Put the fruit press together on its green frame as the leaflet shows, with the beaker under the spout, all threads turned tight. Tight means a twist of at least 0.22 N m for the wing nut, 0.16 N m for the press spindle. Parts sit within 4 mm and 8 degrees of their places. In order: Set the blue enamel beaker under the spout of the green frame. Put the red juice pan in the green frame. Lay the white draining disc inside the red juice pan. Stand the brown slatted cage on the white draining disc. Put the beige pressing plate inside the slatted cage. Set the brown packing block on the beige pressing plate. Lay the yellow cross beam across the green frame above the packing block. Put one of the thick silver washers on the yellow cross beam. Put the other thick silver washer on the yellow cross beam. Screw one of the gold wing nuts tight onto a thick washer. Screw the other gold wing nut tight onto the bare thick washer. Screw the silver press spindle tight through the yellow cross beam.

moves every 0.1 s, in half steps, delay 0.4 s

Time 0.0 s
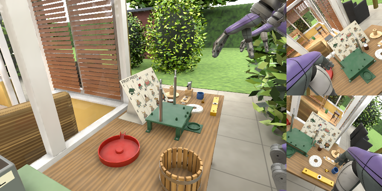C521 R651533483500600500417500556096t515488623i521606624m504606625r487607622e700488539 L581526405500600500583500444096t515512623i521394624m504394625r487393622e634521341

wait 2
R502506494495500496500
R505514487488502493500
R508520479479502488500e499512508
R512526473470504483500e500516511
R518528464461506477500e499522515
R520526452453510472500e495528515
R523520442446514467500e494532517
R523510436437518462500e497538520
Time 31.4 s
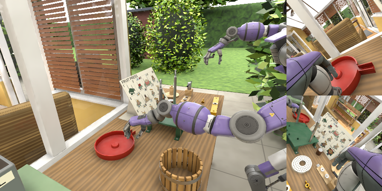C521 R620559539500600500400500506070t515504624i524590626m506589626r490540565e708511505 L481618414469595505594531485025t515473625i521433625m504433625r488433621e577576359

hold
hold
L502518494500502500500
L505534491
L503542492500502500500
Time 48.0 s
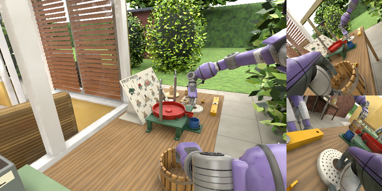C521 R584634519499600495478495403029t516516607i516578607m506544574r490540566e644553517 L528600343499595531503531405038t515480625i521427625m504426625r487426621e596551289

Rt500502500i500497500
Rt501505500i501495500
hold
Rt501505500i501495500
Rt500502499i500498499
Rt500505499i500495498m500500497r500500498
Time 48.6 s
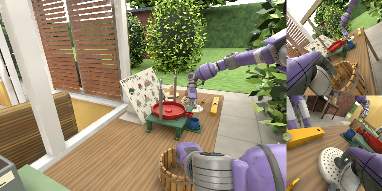C521 R584635519499600495478495403028t516517607i516576608m506544574r490540566e643553517 L529600343499595531503531405038t515480625i521427625m504426625r487426621e596551289

Rt500509498i501492497r500500497
Rm500500497r500500497
R500500500t501510498i502491497m500500497r500500497
R500486500m500500497r500500497
R500468500m500500497r500500497
R498446499500504500500m500500497r500500497
R501428496500508500500
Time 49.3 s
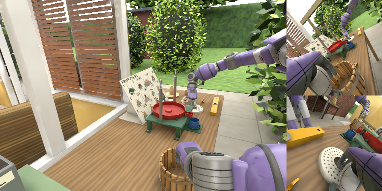C521 R584635519499600495478495403024t516520606i517573607m506544571r490540563e642553517 L528600343499595531503531405038t515480625i521427625m504426625r487426621e596551289

R503408492500516500500m500500497r500501497
R502394488503524499500
R504392478503530499500m500500497
R507402464501530498500m500501498r500501499
R508424448501528498500
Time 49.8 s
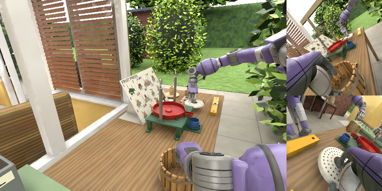C521 R584623519499600496474496404023t517520606i517573607m506544567r490541559e648548520 L528600343499595531504531405038t515480625i521427625m504426625r487426621e596551289

R510450433501528498500
R504474414501528498500
R495488398501530498500
R477490394501532498500
R460484400501534498500
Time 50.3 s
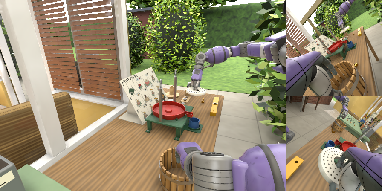C521 R586598509499600499449499414024t517520606i517573607m506545563r490542556e665536523 L528600343499595531503531405038t515480625i521427625m504426625r487426621e596551289

R443480407501534498500e437510503
R429480414501534496500
R416486427501534496500
R408498443501534498500
R403514469501532498500
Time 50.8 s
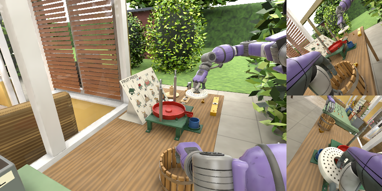C521 R580593483501600502426502433024t517520606i517573607m506545563r490542556e667535523 L528600343499595531503531405038t515480625i521427625m504426625r487426621e596551289

R402530494501530498500
R407546511501528498500e426520471
R423552519501522498500
R448548515500514500500
R471542511
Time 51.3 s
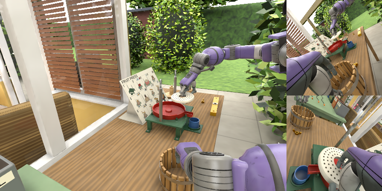C521 R556593468505600502409506458024t517520606i517573607m506545563r490542556e640539519 L528600343499595531503531405038t515480625i521427625m504426625r487426621e596551289

R488524509
hold
hold
hold
R501510503 L499520502499500502500e495498502
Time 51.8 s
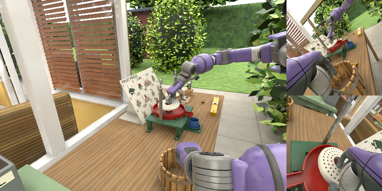C521 R541605471507600502405507471024t517520606i517573607m506545563r490542556e626545513 L528600343499595531503531405038t515480625i521427625m504426625r487426621e596551289

R502520505501500498500 L499540502e493506506
R501522503 L500546500e495516509
R500520500 L500548500498500499500
R500516500 L500540500
R500514500 L502536501
R500512500 L500530500
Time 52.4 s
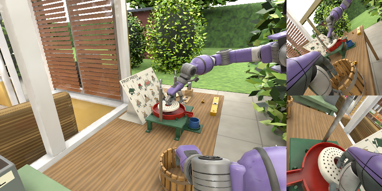C521 R541607472507600502405508471024t517520606i517573607m506545563r490542556e626546512 L528604343499595531503531405038t515480625i521427625m504426625r487426621e596552290

R500512500 L500524500
L501514498
hold
hold
hold
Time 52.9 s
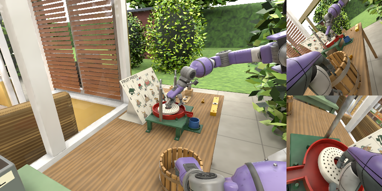C521 R541612472508600502405508471024t517520606i517573607m506545563r490542556e625548512 L528615344499595531503531405038t515480625i521427625m504426625r487426621e595556293

Lt500494500i500504500m500505500r500505500
hold
Lt500494500i500504500m500505500r500505500
Lt500495500i500504500m500505500r500504500
R500500500 Lt500495500i500504500m500505500r500504500
Lt500495500i500504500m500505500r500504500
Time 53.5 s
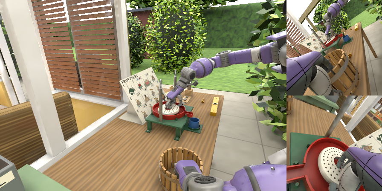C521 R541613472508600502405508471024t517520607i517573607m506545563r490542556e625548512 L528617343499595530503530405036t515479625i521427625m504428625r487427621e594557293

Lt500495500i500504500m500505500r500504500
Lt500495500i500504500m500505500r500504500
Lt500495500i500504500m500505500r500504500
Lt500495500i500504500m500505500r500500501
Li500504500m500505500r500499500
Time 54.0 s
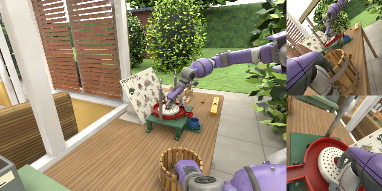C521 R541613472508600502405508471024t517520607i517573607m506545563r490542556e625548512 L528617343499595530503530405019t515470625i521434625m504436625r488435621e594557293

Lt500500499i500504500m500503500
Li500505500m500500499
Lt501489497i499504499m500504498r500502499
Lt503471489i499512495m500509496r500504499
Lt506459478i498520489m501513493r501505498
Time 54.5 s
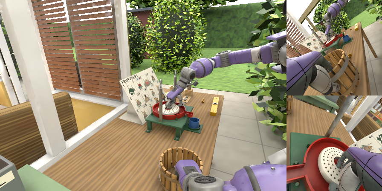C521 R541613472508600502405508471024t517520607i517573607m506545563r490542556e625548512 L528617343499595530503530405008t515464625i521440625m504443626r487437622e594557293

L500494500502502501500t506459477i499522489m501514493r501506498
L500482500506506500500t505459475i496524488m501515492
L498472499506506500500t504457474i494524487
L498468499t504459475i499526487m499516492r500506498
L500468500504502501500t502460475i500527486r500503499
